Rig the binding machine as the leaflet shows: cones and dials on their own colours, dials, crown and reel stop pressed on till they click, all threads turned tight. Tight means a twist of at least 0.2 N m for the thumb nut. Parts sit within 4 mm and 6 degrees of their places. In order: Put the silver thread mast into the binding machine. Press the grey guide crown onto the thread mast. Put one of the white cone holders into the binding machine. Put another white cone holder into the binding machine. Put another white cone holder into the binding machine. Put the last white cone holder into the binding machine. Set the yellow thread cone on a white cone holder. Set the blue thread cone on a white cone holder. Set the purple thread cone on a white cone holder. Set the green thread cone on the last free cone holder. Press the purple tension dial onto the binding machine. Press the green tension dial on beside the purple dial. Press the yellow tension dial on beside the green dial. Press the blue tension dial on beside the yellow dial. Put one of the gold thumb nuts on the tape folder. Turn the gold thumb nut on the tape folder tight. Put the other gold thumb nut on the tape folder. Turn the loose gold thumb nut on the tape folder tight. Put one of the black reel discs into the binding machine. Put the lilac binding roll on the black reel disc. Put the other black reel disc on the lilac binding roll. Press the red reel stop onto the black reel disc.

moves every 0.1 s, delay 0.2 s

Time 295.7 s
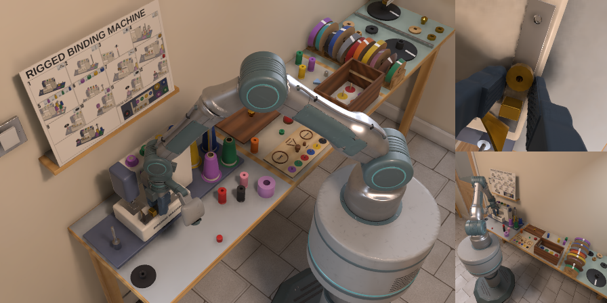C547 R453811476495600505575507434029e522678470

R502498511
R486498493
R480499480
R485499480
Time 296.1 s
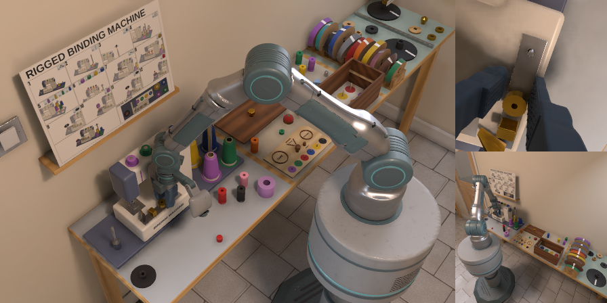C547 R457811482496600504575506434028e524676473

R499499490
R515498506
R522498518
R516498520
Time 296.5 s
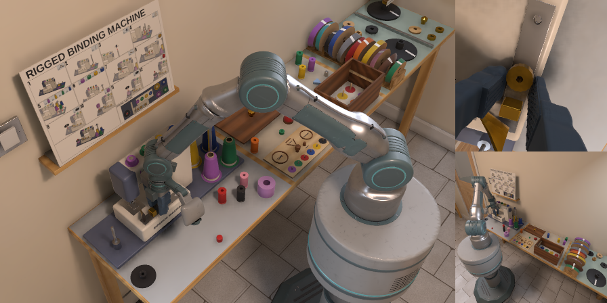C547 R453811476495600505575507434029e522678470

R502498511
R487498493
R480499480
R485499480
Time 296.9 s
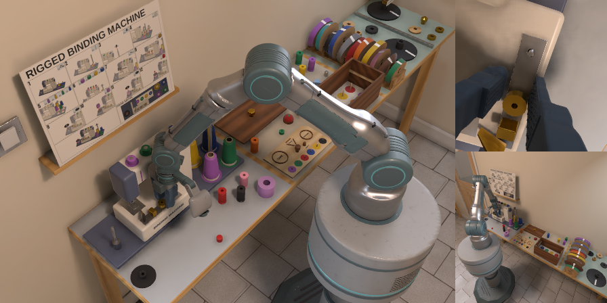C547 R457811482496600504575506434028e524676473

R499499490
R515498507
R522498519
R516498519
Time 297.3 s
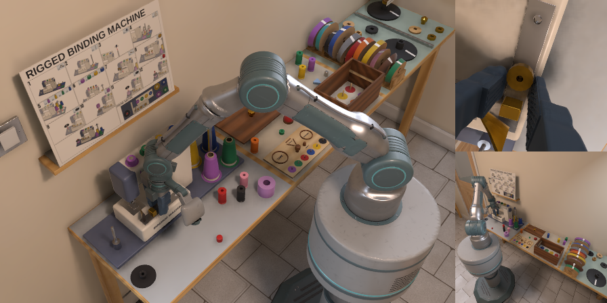C547 R454811477495600505575507434029e523677470

R502499510
R487499493
R480499481
R485499481
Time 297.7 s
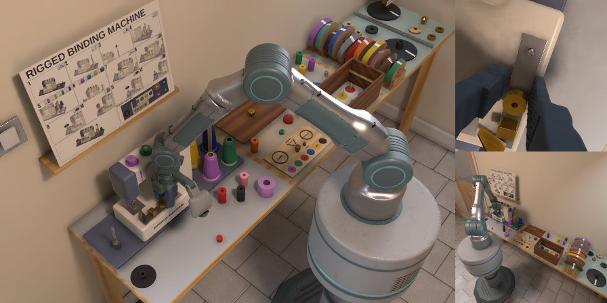C547 R457811482496600504575506434028e524676473

R499498490
R515498506
R522498518
R516498519
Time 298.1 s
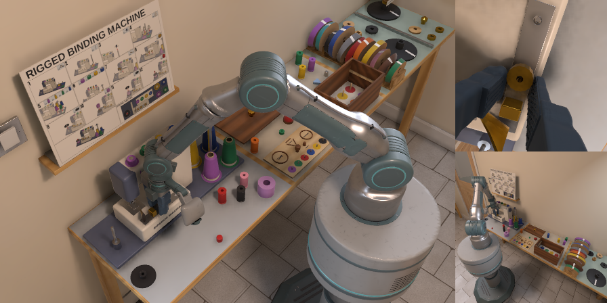C547 R453811476495600505575507434029e522678470

R502498511
R487498494
R480499481
R485499480
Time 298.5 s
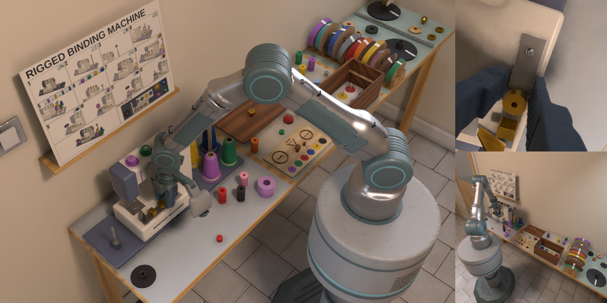C547 R456811481496600504575506434028e523676473

R499499489
R515499506
R523498519
R516498520
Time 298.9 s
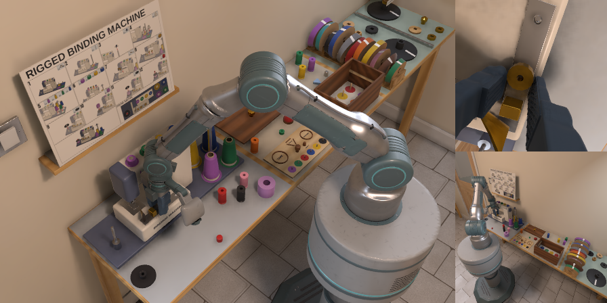C547 R453811476495600505575507434029e522678470

R502498511
R487499493
R480499481
R485499480
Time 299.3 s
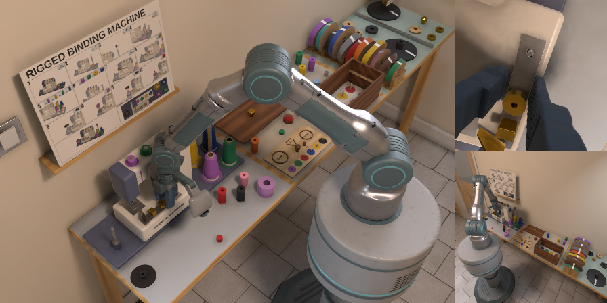C547 R457811482496600504575506434028e524676473

R499498489
R515498506
R523498518
R520498516
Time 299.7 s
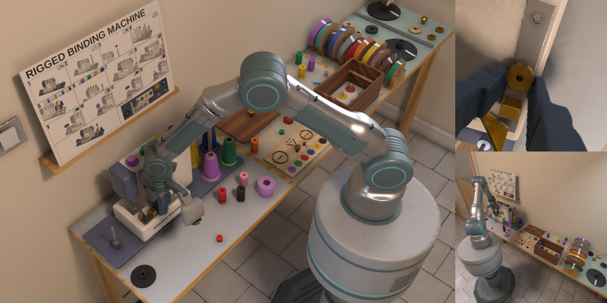C547 R453811476495600505575507434029e522678470

hold
R504499499
hold
R502499499
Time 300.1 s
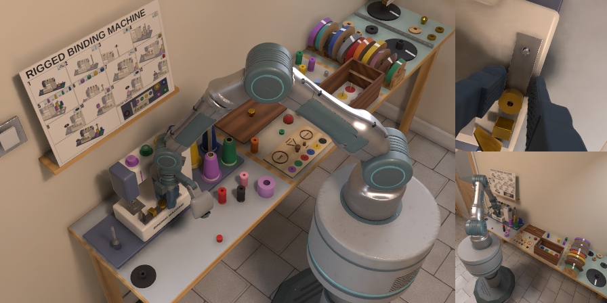C547 R458811482495600505575507434029e525675473

R500499500
R499499502
R497499503
R494499502
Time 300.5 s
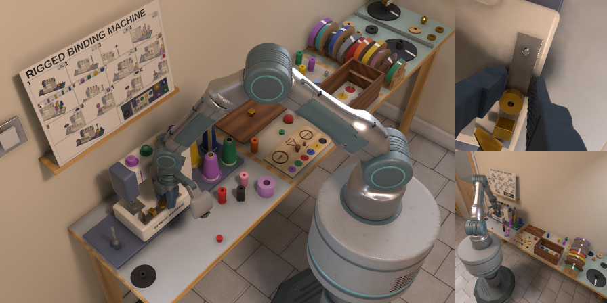C547 R458811482495600505575507434028e525675473

R487499491
R480499481
R485499480
R499498489
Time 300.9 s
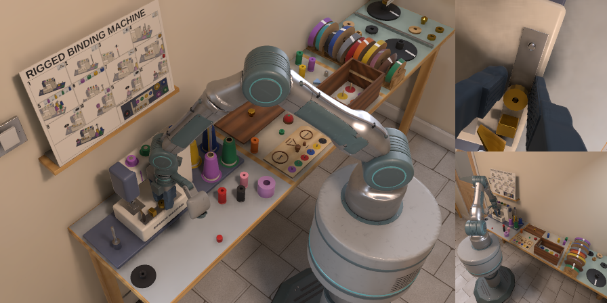C547 R454811478496600504575506434028e522678471

R515498506
R522498519
R516498520
R503499511
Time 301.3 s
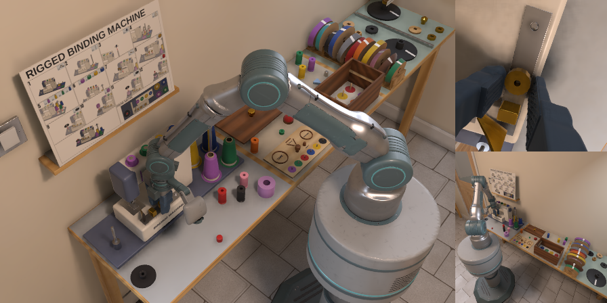C547 R456811480495600505575507435029e524676472

R487499494
R480499481
R483499479
R497498488
